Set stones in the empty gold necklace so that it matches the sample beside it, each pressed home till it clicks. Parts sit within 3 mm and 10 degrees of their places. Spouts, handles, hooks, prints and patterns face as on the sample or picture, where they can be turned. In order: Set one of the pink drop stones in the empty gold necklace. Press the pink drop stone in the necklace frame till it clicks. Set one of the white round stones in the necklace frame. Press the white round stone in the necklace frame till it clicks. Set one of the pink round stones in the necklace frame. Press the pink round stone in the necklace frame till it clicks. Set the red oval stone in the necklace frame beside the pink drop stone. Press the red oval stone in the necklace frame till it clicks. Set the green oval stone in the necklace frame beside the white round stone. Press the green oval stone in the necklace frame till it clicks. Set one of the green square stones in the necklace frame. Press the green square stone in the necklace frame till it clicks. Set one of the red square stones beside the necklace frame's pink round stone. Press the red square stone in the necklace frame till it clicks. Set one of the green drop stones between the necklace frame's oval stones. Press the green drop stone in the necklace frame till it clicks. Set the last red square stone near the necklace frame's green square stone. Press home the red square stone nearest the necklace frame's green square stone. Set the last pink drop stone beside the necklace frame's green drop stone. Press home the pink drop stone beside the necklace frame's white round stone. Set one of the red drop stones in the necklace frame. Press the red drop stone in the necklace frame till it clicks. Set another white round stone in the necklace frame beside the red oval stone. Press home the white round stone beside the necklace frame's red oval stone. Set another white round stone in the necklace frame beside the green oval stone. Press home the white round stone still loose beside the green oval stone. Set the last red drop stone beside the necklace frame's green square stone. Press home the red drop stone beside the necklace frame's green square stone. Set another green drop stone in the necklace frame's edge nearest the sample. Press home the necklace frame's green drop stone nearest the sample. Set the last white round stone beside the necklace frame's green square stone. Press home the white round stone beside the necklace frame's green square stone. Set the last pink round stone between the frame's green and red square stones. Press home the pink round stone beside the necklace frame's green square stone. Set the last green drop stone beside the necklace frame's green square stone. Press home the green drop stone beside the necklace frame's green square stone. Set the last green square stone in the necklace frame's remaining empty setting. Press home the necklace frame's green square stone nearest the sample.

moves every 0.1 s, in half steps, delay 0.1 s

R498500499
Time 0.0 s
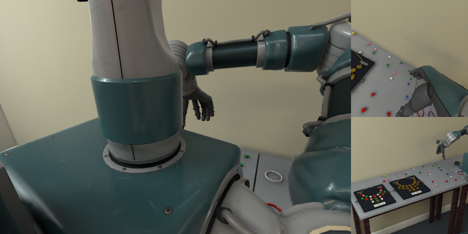C523 R511560378500600500558500581096t515488623i521606624m504606625r487607622l472604602e573505328

R498494499
R498484499e500484500
R496466499e500466500
R496452499e500456500
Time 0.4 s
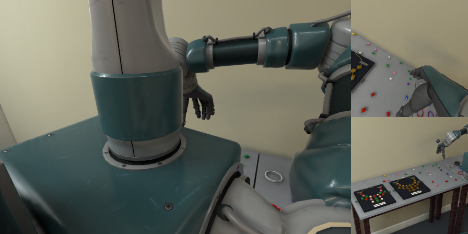C523 R511558378500600499558500581096t515488623i521606624m504606625r487607622l472604602e573504327

R497446498e501454498
R498446499e501454498
R498454499e500456500
R498458499e500458500
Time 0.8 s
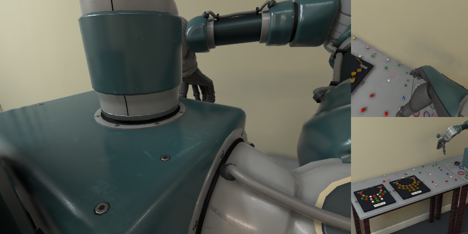C523 R511547378500600499558500581096t515488623i521606624m504606625r487607622l472604602e573494327

R498458499e502458501
R498456499e502456501
R497458501e501456503
R496468499e501462503
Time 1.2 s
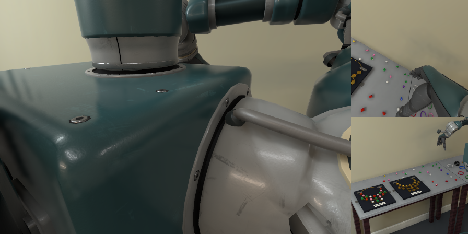C523 R511539378500600500558500581096t515488623i521606624m504606625r487607622l472604602e573485327

R497484498
hold
R498500499
hold
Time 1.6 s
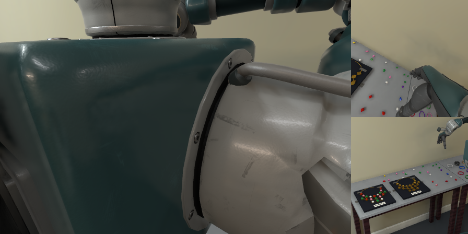C523 R511536378500600499558500581096t515488623i521606624m504606625r487607622l472604602e573480328

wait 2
B500504501
B500513503
B501524506
B501534509
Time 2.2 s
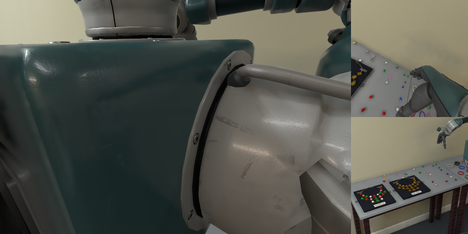C523 R510535379500600500558500581096t515488623i521606624m504606625r487607622l472604602e572480329

B501543512
B501550513
B502557515
B502561516
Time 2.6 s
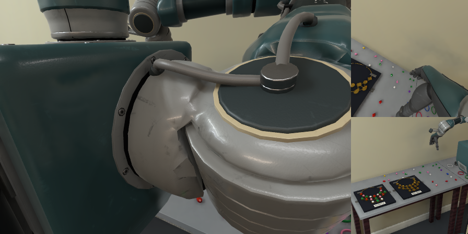C523 R493536390500600499556500583096t515488623i521606624m504606625r487607622l472604602e557480341

B501564517
B501565517
B501565517
B501563516
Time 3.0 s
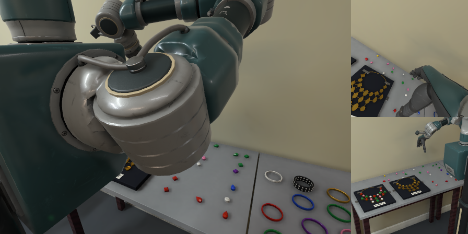C523 R467536405500600499552500586096t515488623i521606624m504606625r487607622l472604602e533480360

B501560515
B502555514
B502548513
B501539510
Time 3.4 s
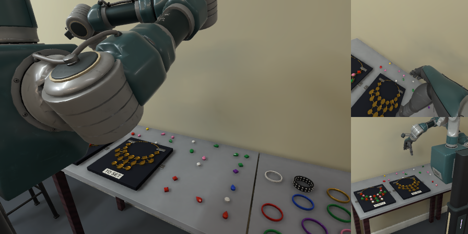C523 R441536419500600499548500588096t515488623i521606624m504606625r487607622l472604602e510480376

B501530508
B501520505
B500510503
hold
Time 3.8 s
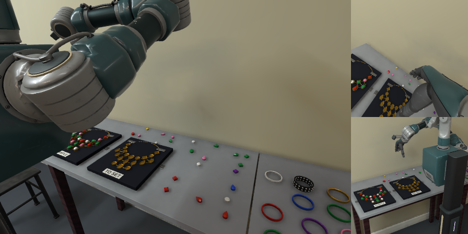C523 R427536426501600499546500589096t515488623i521606624m504606625r487607622l472604602e497480385

hold
hold
hold
hold
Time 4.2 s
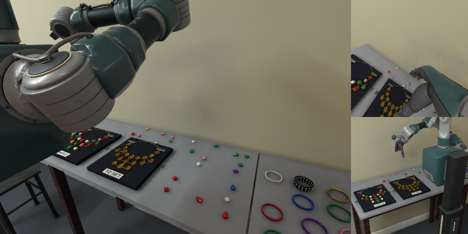C523 R427535426500600500546500589096t515488623i521606624m504606625r487607622l472604602e496480385

hold
hold
hold
hold
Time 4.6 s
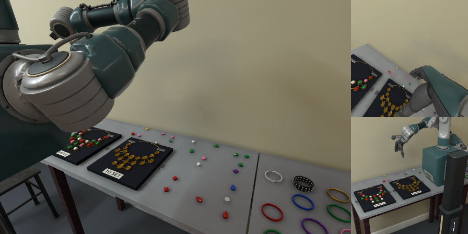C523 R427536426500600500546500589096t515488623i521606624m504606625r487607622l472604602e496480385

Rm500497500
Ri498500500m500480498r500487501l500497502
Ri496500500m501453483r500460494l502476507
Ri495500500m502445459r502439468l506444494
Rm502461454r503450451l507440465
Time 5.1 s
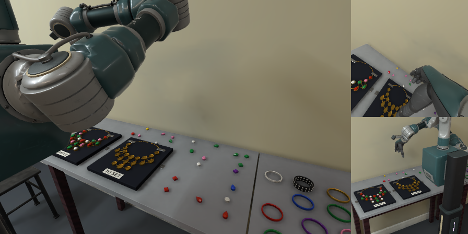C523 R427536426500600500546500589085t515488623i518605624m505570616r487577620l473588608e496480385

Ri498500500m501485468r502476457l504463454
Rr501495479l501492467
Rm500500496l500501486
Rt500501500i500499500r500501494l501501494
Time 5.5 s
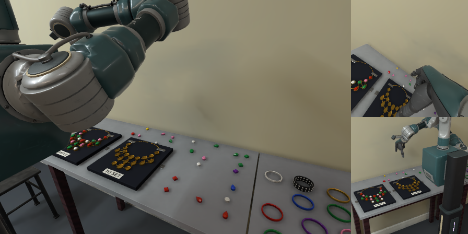C523 R427536426500600500546500589072t515488623i515605624m506543575r490539571l478539564e496480385

R505512506498496499500t500506501i500493501r500501495
R516528516498488496500t500511501i500489501
R530550530495480494500t500514500i500486498
R542564541494474491500t500513495i500486491
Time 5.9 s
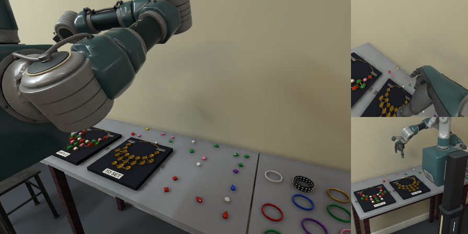C523 R429539428502600498541501591058t515496624i516596625m506544574r490540566l479539559e497482385

R548574547494470491500t500512489i500486484
R548576547495468489500t500512484i500489486
R546576546495468489500t501510487i501490492e537544491
R545576545495468489500t501512492i501497497e529540493
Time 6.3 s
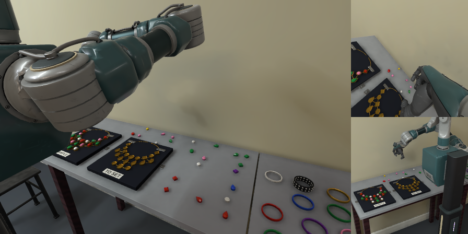C523 R439554437509599494521504598032t516513611i516577609m506544574r490540566l479539559e505492385

R546574546498468489500t500503497i500497499
R546576546498468489500t500504499i500497500
R546576546498470489500t500502500
R545576548498470489500
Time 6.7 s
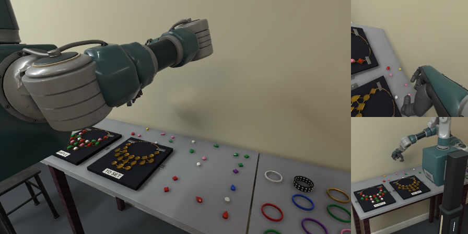C523 R450570447518598494499506600022t516521606i517572608m506544574r490540566l479539559e511500383

R545574548499468487500t500499500e511538498
R546576546499468487500t500506498i501492497m500500498r500500498l500500499e507538500
R546574546501468488500t500501500i500499500m500499500r500500499l500500501e504534501
R547576544501468488500i500501500m500500501l500500501
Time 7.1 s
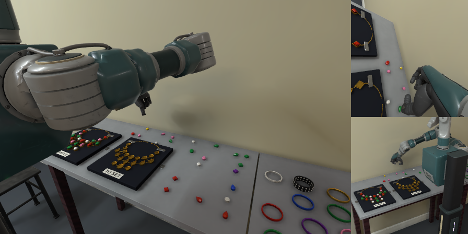C523 R460585457527596497477509597016t516524605i517567606m506544573r490540565l479539559e513509383

R546576546502468487500m500500501r500500501
R545576545502470487500
R545576545503470488500
R546576543503468488500
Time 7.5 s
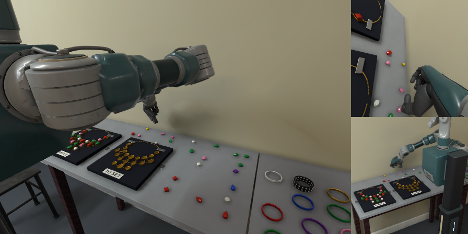C523 R470601466535594504457512590019t516523606i517570607m506544574r490540566l479539560e512517385

R543570539505470489500e483538510
R539560536504474491500e482538509
R529546529504480493500e488550504
R519534518503486495500e492546502
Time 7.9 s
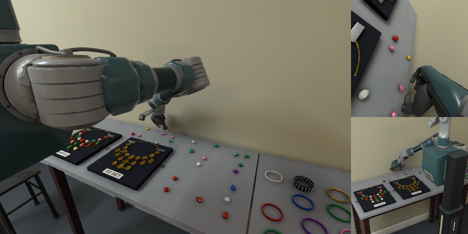C523 R479615475540591513441514580019t516523606i517570607m506544574r490540566l479539560e509525386

R510518510502492497500
hold
hold
hold
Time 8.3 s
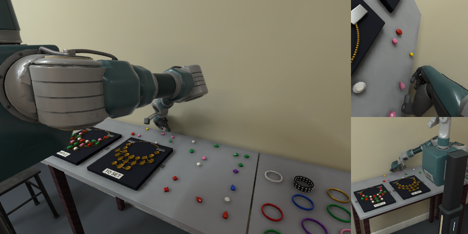C523 R482618477541590517438514577019t516523606i517570607m506544574r490540566l479539560e508531386

hold
hold
hold
R496498495
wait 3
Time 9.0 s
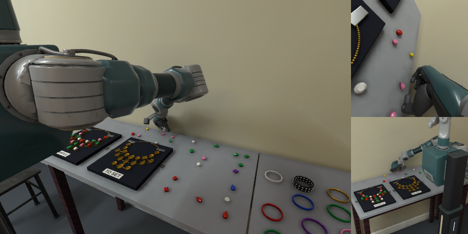C523 R481618477540590516438514577019t516523606i517570607m506544574r490540566l479539560e509530386

R496500499
R492502497
R489504495
R487506494499502497500
R491508496
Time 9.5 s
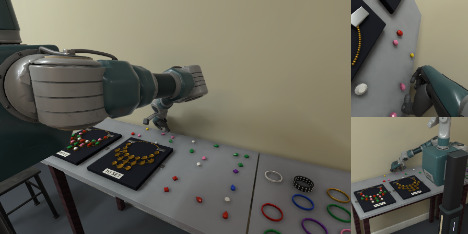C523 R481619476541590517438514577019t516523606i517570607m506544574r490540566l479539560e508531386

R495510497
R501512498
R498512499
R498512499
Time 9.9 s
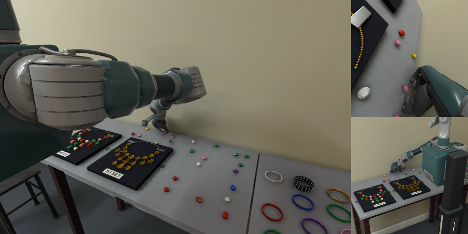C523 R480621476542590516439515577019t516523606i517570607m506544574r490540566l479539560e507532387

R497510498
R498508499500500500500
R498508499
R498508499
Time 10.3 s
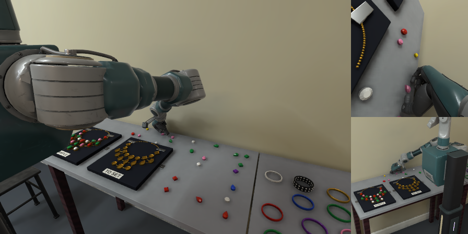C523 R480623476542590516438515577019t516523606i517570607m506544574r490540566l479539560e507534387

R497508498
R497498498i500501501
hold
hold
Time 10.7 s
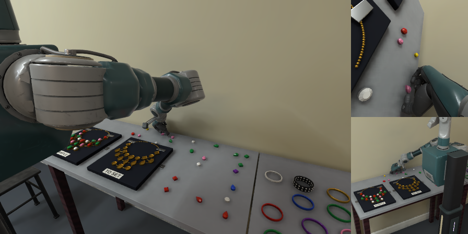C523 R480623476541590516439514578019t516523606i517570607m506544574r490540566l479539560e506534387

hold
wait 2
R497500493500498500500t501504500i500497501
R495500489500496500500t501505500i500495500
hold
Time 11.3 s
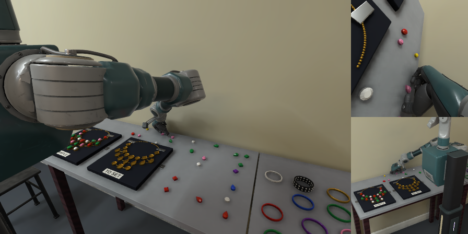C523 R480623476541590516438514577017t517525606i517569608m506543574r490540566l479539560e507534387

Ri500495500
Rt500502500i500495500
Ri500495500
Rt500503500i501495500
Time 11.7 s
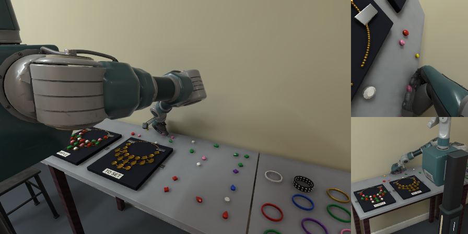C523 R479623475541590517437515576010t517529606i518563608m506543574r490540566l479539560e508534386

Rt500503500i500495500
Rt500504500i500495500
Ri500495500
Rt500500499i500499500
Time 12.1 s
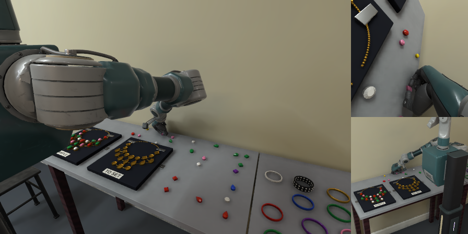C523 R479623475541590517437515576004t517532607i518558608m506543574r490540566l479539560e507534386

Rt501502498i501498498m500500499r500500499l500500499
R498496499t501504497i501496497m500500497r500500497l500500497
R497484498t501506497i501494496l501500497
R495470497500502500500i501494497m500500497r500500497
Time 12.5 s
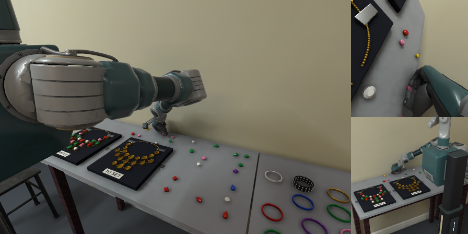C523 R480623475541590516437515576004t518532606i519559608m506543572r490540564l479539558e508534386

R491462484500514500500t500502498i501495498m500500497r500500497l501501498
R487462469498528499500t499501499i500497499m500500497l500500498
R481468453498546499500m500500497r500500497l500500498
R476474443500560500500i500496498m500500497r500501498l500500498e503494499
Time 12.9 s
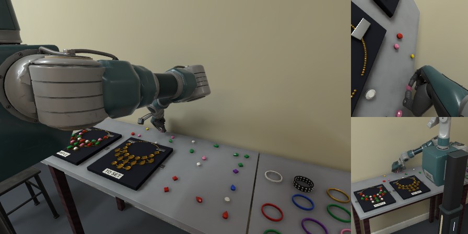C523 R478616471543590511448515584004t518532607i518559608m506543568r490540561l479540555e510530385

R473484436500568500500t500502498r500501498e495498504
R473486436500568500500t500503498i501495497m500501498r500501498l500501498
R473490436498568499500i501494497m500501498r500501498
R473494436498568499500t500504497m500501498l500501498
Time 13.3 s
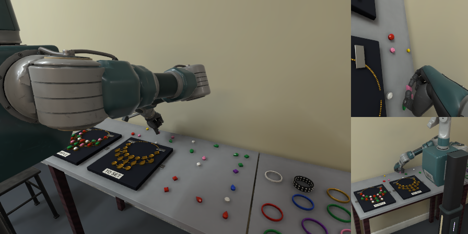C523 R474612458543590491490514599004t518532607i518559608m506544565r490541558l479540553e510530385

R475496434498568499500t500505497m500501498r499501498
R473500433498568499500l500501499e474518514
R474502432498568499500i501493496r500501499l500501499e471520514
R475502434498568499500e473526511
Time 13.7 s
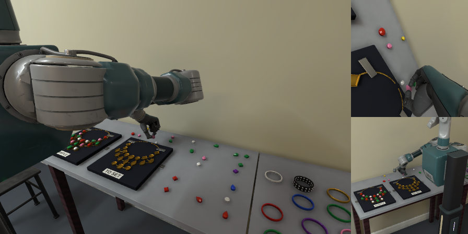C523 R469611444535590473536514592005t518532607i518559608m506545563r490542556l478542551e506534387

R476502433497568501500e477532506
R476502433497568501500
R474500432497568501500e479524505
R474502432497568501500e483500510
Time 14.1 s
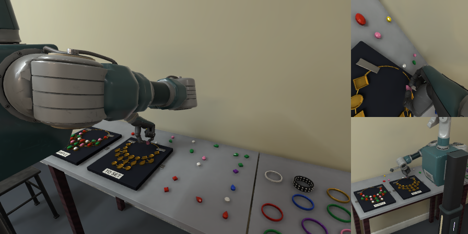C523 R464611430519590460574514566005t518532607i518559608m506545563r490542556l478542551e502539388

R474500432497568501500e488478514
R474500432497568501500e490470515
R474500432497568501500e498466511
R476500433497566501500e503466507
